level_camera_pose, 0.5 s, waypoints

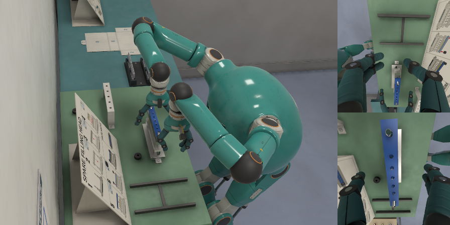R 39 1087 1204, -1 100 -3, 98 2 22, 126, tips 0 -73 146, 12 72 147, -12 73 147. L 104 1009 991, 0 100 0, -98 0 -19, 42, tips 0 30 146, 12 -29 147, -12 -29 147. Base. Camera 1202, 6 65 76, 100 -8 0
R510772551499600497598502522126t500500500i500500500m500500500 L526752498500600500402500481042t500500500i500500500m500500500 B500500500

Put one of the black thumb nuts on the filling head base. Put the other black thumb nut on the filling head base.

R507764552499600497596502529104t500513499i500486499m500486499 L521756502500600500400500497042
